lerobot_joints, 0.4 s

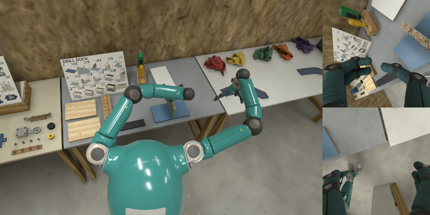R joints 137 103 -98 80 -74 101 -84, 477 -523 206, 0 2 -100, -1 -100 -2, 126, tips 0 -88 138, 12 87 138, -12 87 139. L joints 153 8 -96 69 -89 109 -47, 502 -93 228, 53 54 -66, -39 -53 -75, 18, tips 0 18 129, 12 -17 130, -12 -17 130. Torso joints 369. Base. Camera -329 3 1235, 58 -7 -81, -3 -100 7
{"right_j1.pos": 137.2, "right_j2.pos": 102.7, "right_j3.pos": -98.0, "right_j4.pos": 79.9, "right_j5.pos": -74.0, "right_j6.pos": 101.4, "right_j7.pos": -83.6, "right_grip.pos": 100, "right_thumb_x.pos": 0.0, "right_thumb_y.pos": -87.9, "right_thumb_z.pos": 137.6, "right_index_x.pos": 11.5, "right_index_y.pos": 87.0, "right_index_z.pos": 138.3, "right_middle_x.pos": -11.5, "right_middle_y.pos": 87.0, "right_middle_z.pos": 138.7, "left_j1.pos": 153.0, "left_j2.pos": 8.0, "left_j3.pos": -96.0, "left_j4.pos": 68.6, "left_j5.pos": -88.8, "left_j6.pos": 109.4, "left_j7.pos": -46.8, "left_grip.pos": 14, "left_thumb_x.pos": 0.0, "left_thumb_y.pos": 17.9, "left_thumb_z.pos": 128.9, "left_index_x.pos": 11.5, "left_index_y.pos": -16.7, "left_index_z.pos": 130.2, "left_middle_x.pos": -11.5, "left_middle_y.pos": -17.1, "left_middle_z.pos": 130.4, "t1.pos": 369.0, "forward.pos": 0.0, "left.pos": 0.0, "turn_left.pos": 0.0}

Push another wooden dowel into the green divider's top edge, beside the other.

{"right_j1.pos": 137.2, "right_j2.pos": 102.7, "right_j3.pos": -98.0, "right_j4.pos": 79.9, "right_j5.pos": -74.0, "right_j6.pos": 101.3, "right_j7.pos": -83.6, "right_grip.pos": 100, "right_thumb_x.pos": 0.0, "right_thumb_y.pos": -88.4, "right_thumb_z.pos": 136.9, "right_index_x.pos": 11.5, "right_index_y.pos": 86.7, "right_index_z.pos": 138.5, "right_middle_x.pos": -11.5, "right_middle_y.pos": 86.7, "right_middle_z.pos": 139.1, "left_j1.pos": 151.1, "left_j2.pos": 6.1, "left_j3.pos": -92.1, "left_j4.pos": 56.8, "left_j5.pos": -83.7, "left_j6.pos": 110.0, "left_j7.pos": -41.2, "left_grip.pos": 14, "left_thumb_x.pos": 0.0, "left_thumb_y.pos": 17.9, "left_thumb_z.pos": 129.0, "left_index_x.pos": 11.5, "left_index_y.pos": -16.2, "left_index_z.pos": 130.1, "left_middle_x.pos": -11.5, "left_middle_y.pos": -17.2, "left_middle_z.pos": 130.3, "t1.pos": 369.0, "forward.pos": 0.1, "left.pos": -0.1, "turn_left.pos": 0.0}
